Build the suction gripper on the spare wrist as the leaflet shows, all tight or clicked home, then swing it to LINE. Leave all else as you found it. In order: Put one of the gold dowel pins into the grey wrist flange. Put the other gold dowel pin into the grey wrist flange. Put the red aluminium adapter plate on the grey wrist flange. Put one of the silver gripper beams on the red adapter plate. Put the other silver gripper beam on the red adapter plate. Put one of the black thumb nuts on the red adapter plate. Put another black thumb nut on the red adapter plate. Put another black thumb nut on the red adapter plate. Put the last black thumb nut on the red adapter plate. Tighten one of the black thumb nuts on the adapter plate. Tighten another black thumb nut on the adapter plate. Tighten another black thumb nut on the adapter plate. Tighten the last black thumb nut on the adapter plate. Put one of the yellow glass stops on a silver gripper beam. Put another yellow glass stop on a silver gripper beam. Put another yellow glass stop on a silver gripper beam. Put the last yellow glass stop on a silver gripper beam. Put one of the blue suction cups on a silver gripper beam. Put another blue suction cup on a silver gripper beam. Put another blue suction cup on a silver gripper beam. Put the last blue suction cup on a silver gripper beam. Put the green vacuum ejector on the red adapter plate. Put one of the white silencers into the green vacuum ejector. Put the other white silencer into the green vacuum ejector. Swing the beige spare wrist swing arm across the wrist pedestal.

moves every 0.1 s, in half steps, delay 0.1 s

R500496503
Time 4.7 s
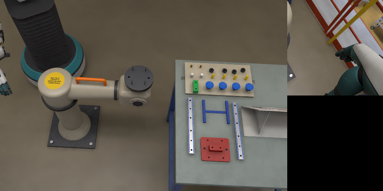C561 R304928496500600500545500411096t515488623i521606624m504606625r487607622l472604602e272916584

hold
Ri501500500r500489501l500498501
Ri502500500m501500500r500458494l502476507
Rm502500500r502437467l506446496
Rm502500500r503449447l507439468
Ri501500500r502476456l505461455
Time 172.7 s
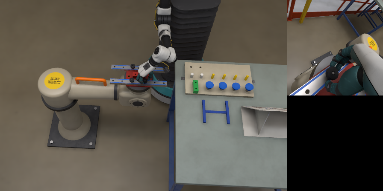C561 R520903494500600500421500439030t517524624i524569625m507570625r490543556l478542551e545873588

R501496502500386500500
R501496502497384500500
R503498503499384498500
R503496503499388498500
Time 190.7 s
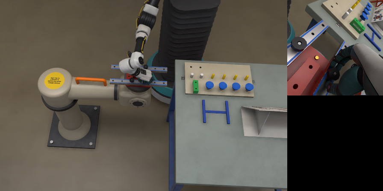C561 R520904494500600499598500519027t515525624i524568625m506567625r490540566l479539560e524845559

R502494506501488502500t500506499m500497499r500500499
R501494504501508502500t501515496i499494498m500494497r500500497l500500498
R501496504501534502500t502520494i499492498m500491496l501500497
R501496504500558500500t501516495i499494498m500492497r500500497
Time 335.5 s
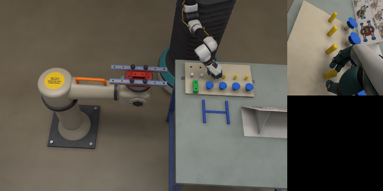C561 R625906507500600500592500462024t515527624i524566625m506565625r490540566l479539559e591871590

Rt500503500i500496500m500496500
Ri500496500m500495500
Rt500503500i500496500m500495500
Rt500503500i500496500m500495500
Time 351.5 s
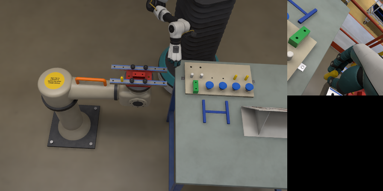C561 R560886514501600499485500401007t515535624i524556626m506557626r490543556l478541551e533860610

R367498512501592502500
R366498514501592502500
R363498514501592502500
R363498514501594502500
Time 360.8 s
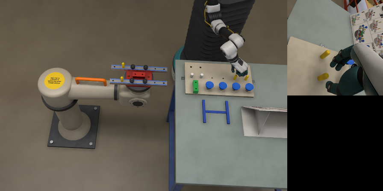C561 R661895506500600500593500462031t514524624i524570626m506570626r490540566l478539560e627868587

hold
R497496503
hold
hold
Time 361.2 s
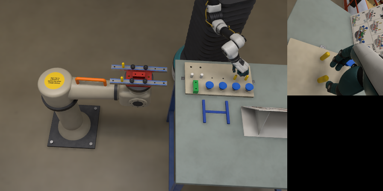C561 R661895506500600500593500462031t514524624i524570626m506570626r490540566l478539560e627868587

R503498503
R501508502
R498520501
R497528503
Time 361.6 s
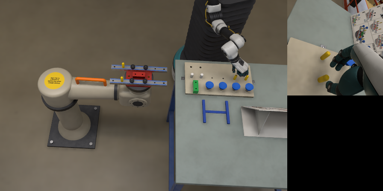C561 R661897506500600500593500462031t514524624i524570626m506570626r490540566l478539560e626868588

R498530501
R498530501
R501528502t501505500i500494500m500495500
R503520503
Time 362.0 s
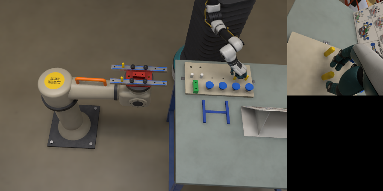C561 R660904505500600500593500462029t515525624i524569626m506569626r490540566l478539560e626869589

R503512503i500493500m500495500
Rt500504500i500493500m500494500
Rt500504500i500493500m500495500
Ri500493499m500494499
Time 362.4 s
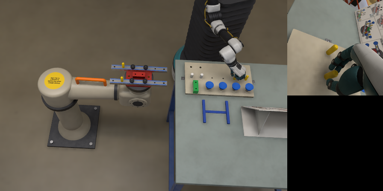C561 R661906506500600500593500462015t515531624i524560626m506562626r490540566l478539560e626869589

Rt500504500i500493499m500494499
Rt500504500i500494500m500495500
Rt500499500i500499500m500496500
Rt500504499i499498499m500499499
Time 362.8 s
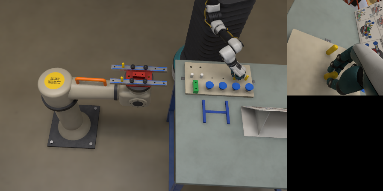C561 R661906505500600500593500462010t515531625i524555626m506557626r490540566l478539560e626869589

Rt501510497i499496498m500497498r500500498l501501498
Rt501515496i499495498m500497498r500500497
Rt501511497l501501497
R501492502i498494498m500495498r500500497
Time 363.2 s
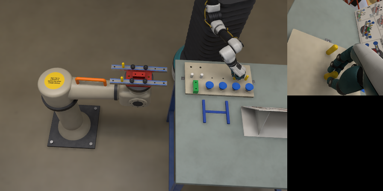C561 R661906505500600500593500462008t515534624i524555626m506558625r490540563l479540557e626869589

R500466503r500500497l500500498
R494438502500506500500l500500498
R467430505500522500500t501510497r500500497l500500498
R434440510501542502500
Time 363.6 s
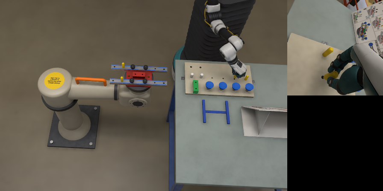C561 R658897505500600500590499457008t515533624i524555626m506557625r490540560l479540555e624869589

R403460513501560502500t501511497m499494498r500501497l500501498
R386474515500572500500t501513496i499493497m499493497l500501498
R371486517500580500500t501514496i499492497l500501498
R368492517500584500500r499501498l500501498
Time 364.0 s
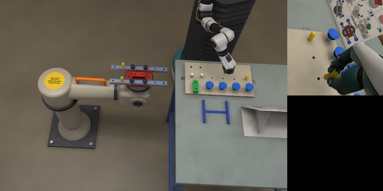C561 R636891508500600500561500421007t515533624i524554625m506557625r490541557l478541552e607874598

R366494517500586500500
R366494517500586500500
R366494517500586500500
R364494515500586503500
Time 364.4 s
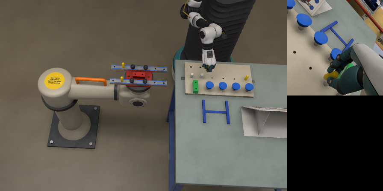C561 R609891511501600500506500400007t515534624i524554625m506557625r490542556l478542551e587872607

R366496514500586503500
R366496514501586502500
R364496515501588502500
R362494515501588502500
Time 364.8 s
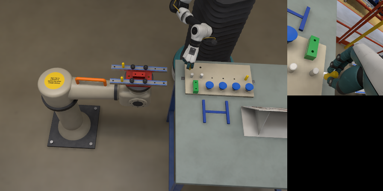C561 R582890514500600500450500413007t515534624i524554625m506557625r490542556l478542551e570863610

R364494515500586500500
R364496515501586502500
R370496515501584502500
R376498513501580502500
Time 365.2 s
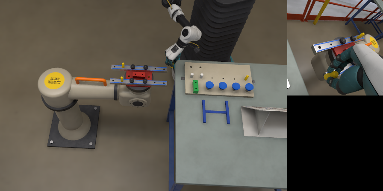C561 R555890516500600500410500455007t515534624i524554625m506557625r490542556l478542551e559853607

R389504512501572502500
R410514512501558502500
R447518509500536500500
R480516504
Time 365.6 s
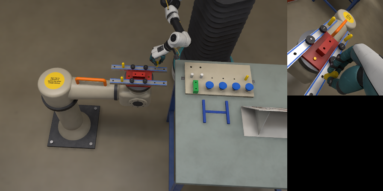C561 R536892518500600500400500494007t515534624i524554625m506557625r490542556l478542551e559850602

hold
hold
R504498502500500503500m500492496r500501500
hold
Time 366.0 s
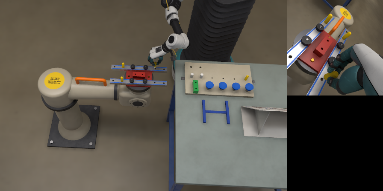C561 R536893518500600500400500495007t515534624i524554625m506557625r490542556l478542551e560851601

R501498502
Rt501512496i498495498m500494497
Rt501510497i498496498
R503498500502500499500
R503500500503500497500m500494497
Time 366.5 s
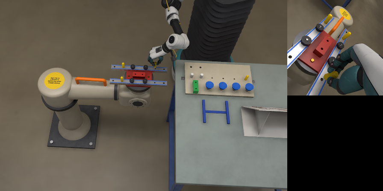C561 R536894518499600500400499495007t515534624i524554625m506557625r490543556l478542551e560851601

R504504499503500495500
R503506497505500493500
R503508497506500495500
R503510500
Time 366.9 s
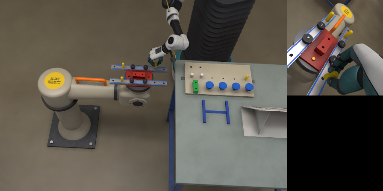C561 R536895518503600503400503495007t515534624i524554625m506557625r490543556l478542551e562852599

R503510500
R501504502
hold
hold
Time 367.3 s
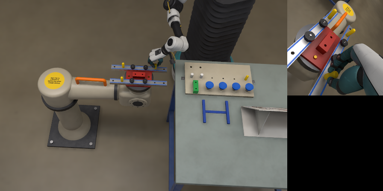C561 R536897518504600504400504495007t515534624i524554625m506557625r490543556l478542551e563853599

hold
hold
hold
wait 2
R501504502
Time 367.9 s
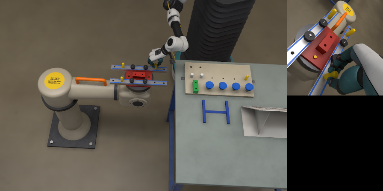C561 R536897518504600504400504495007t515534624i524554625m506557625r490543556l478542551e563853599

R501510502
R503514500
R503514500
hold
